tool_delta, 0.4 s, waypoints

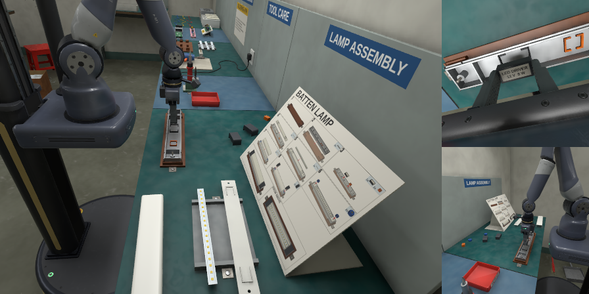R -139 459 848, 1 100 0, 13 0 -99, 51. Base. Camera 527, 5 57 82, 100 -9 0

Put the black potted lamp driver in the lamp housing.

R500500522500500500490 B500500500
